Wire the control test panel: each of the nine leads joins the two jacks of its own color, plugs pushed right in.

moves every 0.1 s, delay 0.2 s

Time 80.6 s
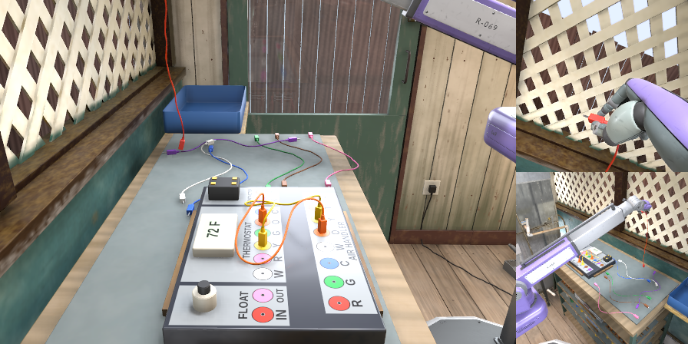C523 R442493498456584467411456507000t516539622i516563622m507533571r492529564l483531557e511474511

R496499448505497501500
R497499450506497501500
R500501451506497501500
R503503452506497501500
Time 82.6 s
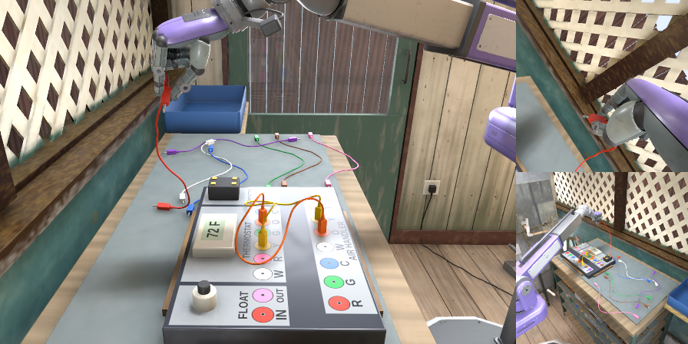C523 R464537406468594514409474467000t516540622i516562622m507533570r492529565l483531557e527502422

R526534467511501498500
R526534467512500498500
R526534467512501498500
R526535467512501499500
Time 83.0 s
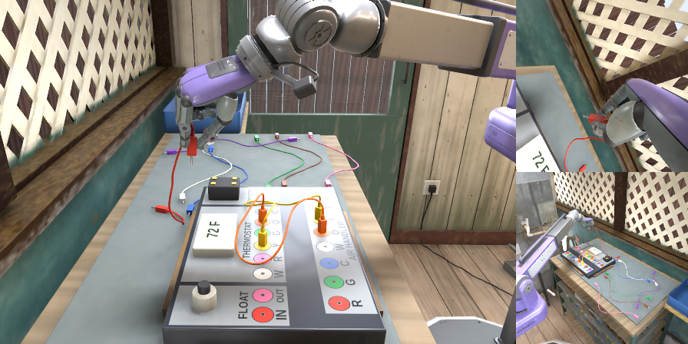C523 R475553392471591530408483463000t516540622i516562622m507533570r492529565l483531557e535514404

R526535466513502499500
R526535466514502499500
R525535467513502500500
R524535469513502501500
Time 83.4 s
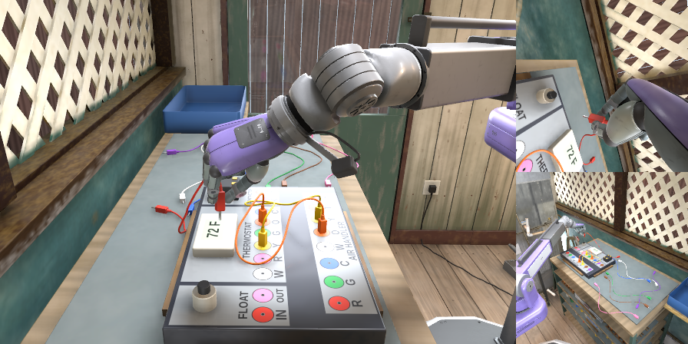C523 R486568378474584547408492463000t516540622i516562622m507533570r492529565l483531557e544527384

R521532473511502501500
R518529478509502500500
R513524485507502500500
R508518491504501500500
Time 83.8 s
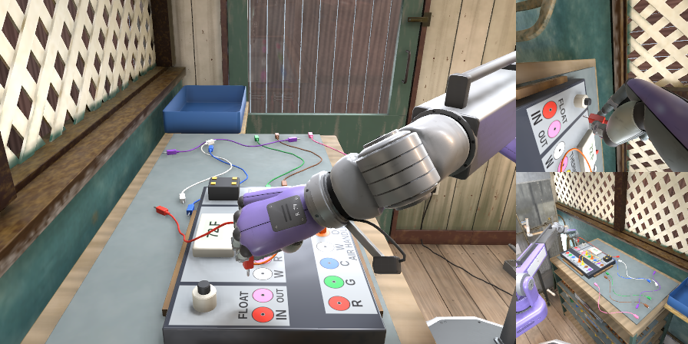C523 R496583365474573563406498465000t516540622i516562622m507533570r492529565l483531557e551543364

R504511496t501514494i502484496r500500498
R502505499500500500500t501509497i502489498m500500499l501500500
R501502501t500506498i501493499
R500500501m500500501r499500499l501500501
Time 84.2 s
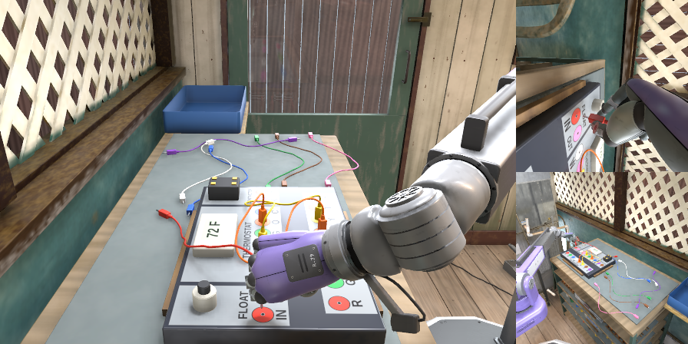C523 R500592360476569568406500466000t516540621i516563622m507533570r492529564l483531557e554551357

Rt501508497m500500502r499501500
Rl501500502
hold
R501498501
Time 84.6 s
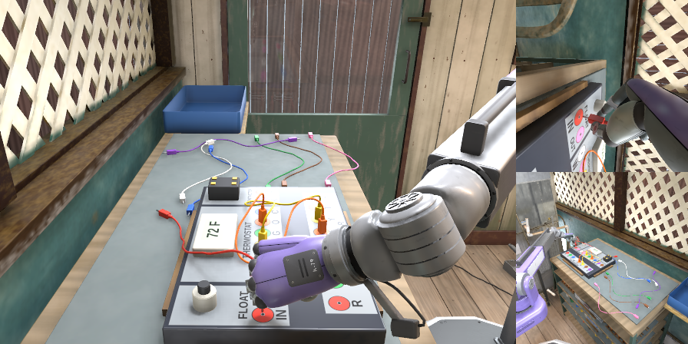C523 R500592360476569569406500466000t516538622i516562622m507533571r492529564l483530557e554552357

hold
R501498502
hold
hold
hold
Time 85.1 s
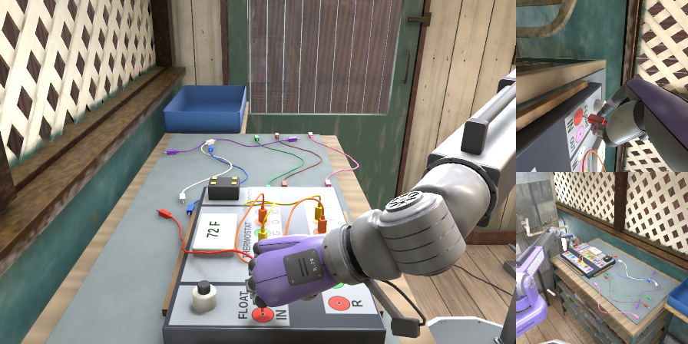C523 R500592360476569568406500466000t516538622i516562622m507533572r492529565l483530558e554552357

R501501501503500500500
R501503500505500500500
R501504500
R501504501500500499500
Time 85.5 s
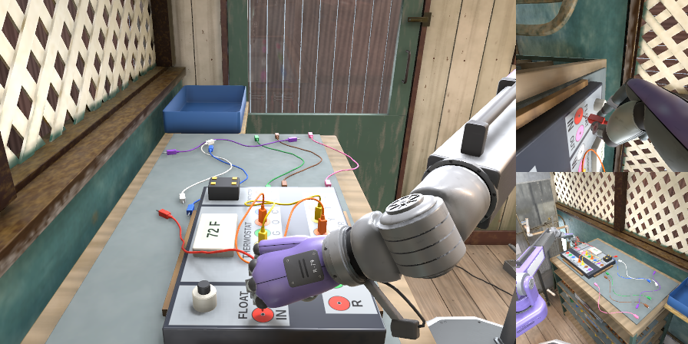C523 R500593360476567570406501466000t516538622i516562622m507533572r492529565l483530558e554553356

R501502502493500497500
R500500503486500495500
R500498504482500494500
R500498504481500494500
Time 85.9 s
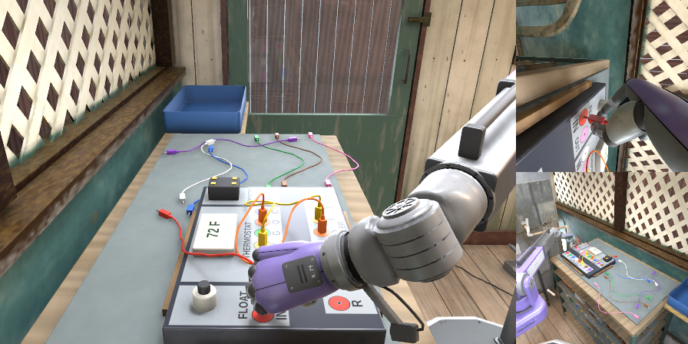C523 R500595360478571567406502466000t516538622i516562622m507533572r492529565l483530558e554554357

R500498504482500494500
R500498503482500493500
R499498504482500493500
R500498504481500494500
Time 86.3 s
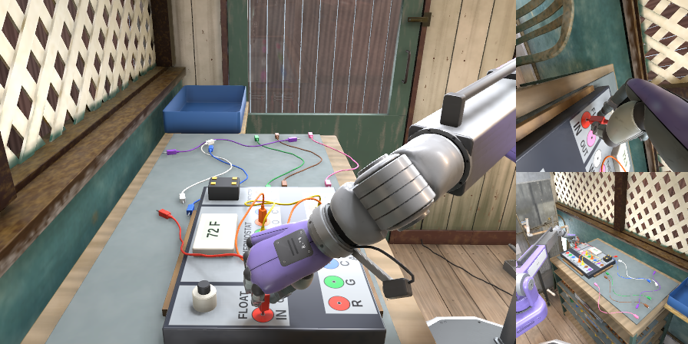C523 R500595361485588546406502466000t516538622i516562622m507533572r492529565l483530558e551547367

R500499505481500494500
R500499504483500494500
R500499503489500496500t501510496m500500501
Rt500509497i501493499
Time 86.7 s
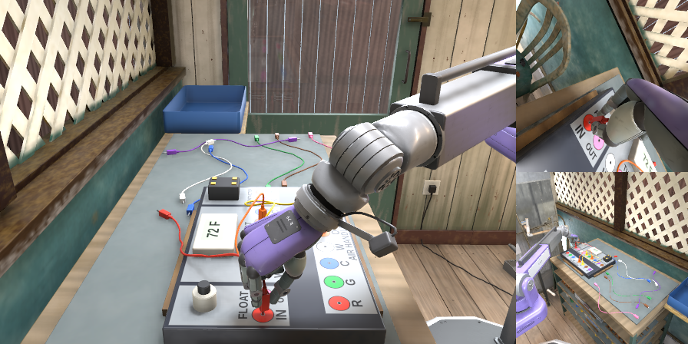C523 R500595361494598521406502465000t516539622i516562622m507533572r492529565l483530558e547543379

hold
hold
hold
hold
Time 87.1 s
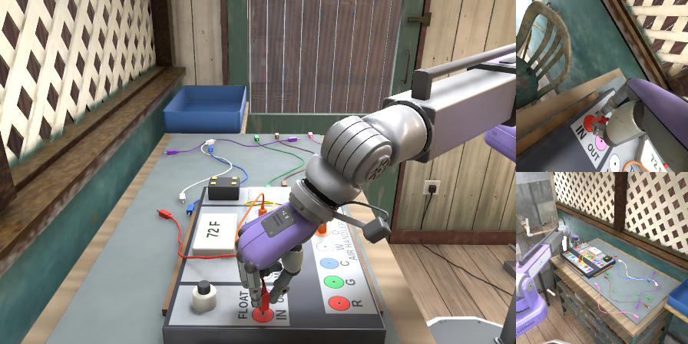C523 R500595361496599514406502465000t515539622i516562622m507533572r492529565l483530558e546543383

hold
hold
hold
hold
hold
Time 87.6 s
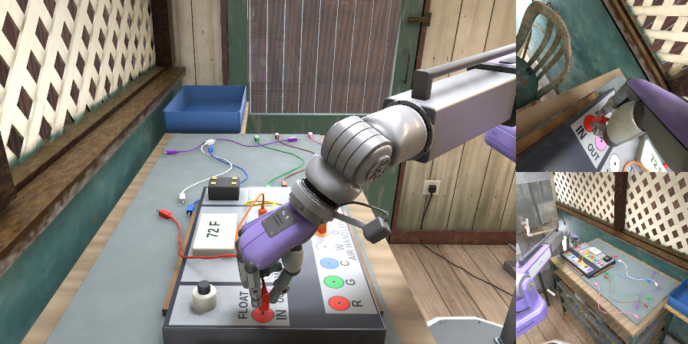C523 R500595361496599514406502465000t515538622i516562622m507533572r492529565l483530558e546543383

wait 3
R501499501500499500500
R501500501499495501500t502514495i502487497m500500501r499500500l501501502
R502502501499491503500t503521491i503480494r500500499
R503504502499488503500t503523490i504479493m500500499r500500498l501500500
R503506502499488502500t504527487i505475491m500500498
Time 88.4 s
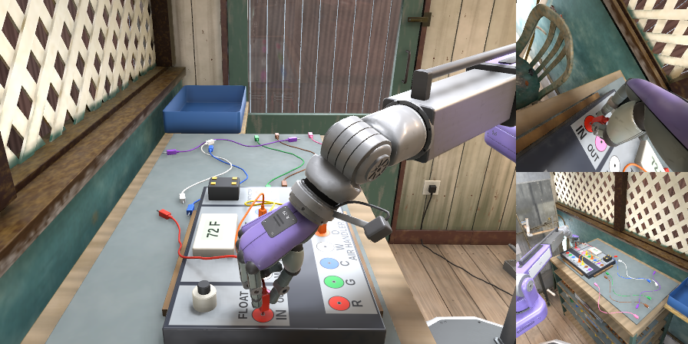C523 R500595361494599514408500460000t515538622i516561622m507533573r492529566l483531558e546543384

R502508503499488501500t505531484i505470488
R501508503499488501500t507534480i506466484
R501509503499488500500t508537477i508462482m500500499
R500509502500488500500t509540473i509458478
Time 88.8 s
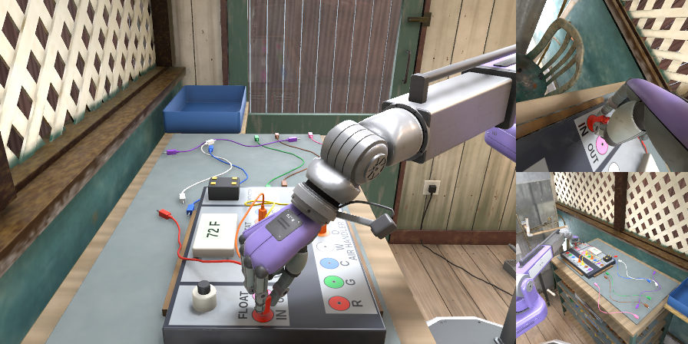C523 R501597361489599511417497445000t513540622i516561622m507533571r492529565l483530558e547546389

R500510503500488499500t510541472i509457476r500500498l500501500
R500510503500489499500
R499508502500493499500
R500506502
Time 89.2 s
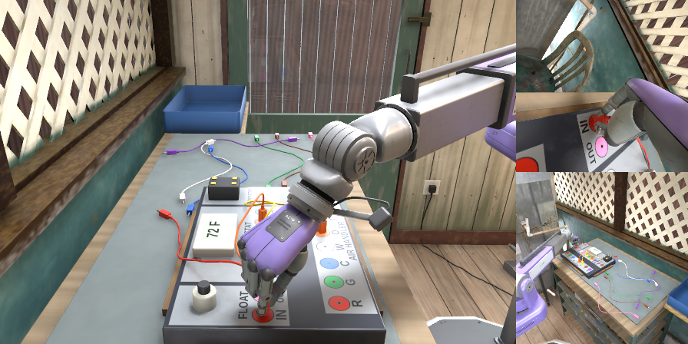C523 R501598362487599508428496431000t511542621i516562622m507533570r492529564l483531557e545547394

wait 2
R500504501t509535479i507462482l501500500
R499502501t508530484i506468487
R499500501t508526487i505472490
R499498501t507524489i504475491
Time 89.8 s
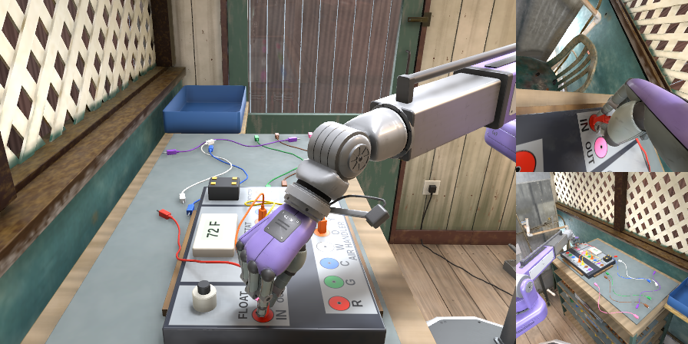C523 R501598362486599507431496428000t511541621i516562622m507533570r492529564l483531557e544547395

R499498501t507523490i504478493
Rt506522490i503480493
Rt505516494i501487496
Rt504514495i499489497
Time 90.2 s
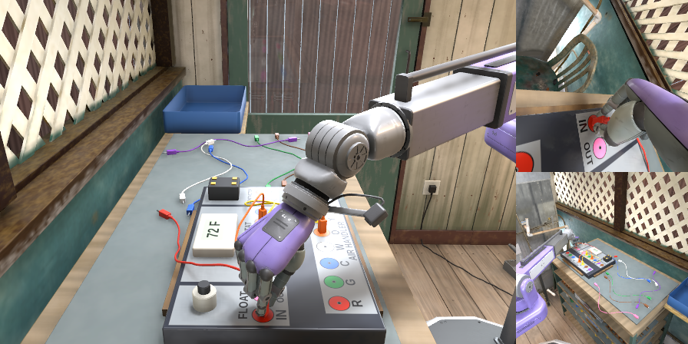C523 R500598362487599508431497428000t512539622i518561622m507533570r493529564l483531556e544546395

Rt505512496i502491498r499500499
Rt504511497i501492498m500500501r499500500l500500501
Rt503505498i500495499m500500505r499500503l501499504
R501500501t503497499i499501500m500502507r500499507l501499507
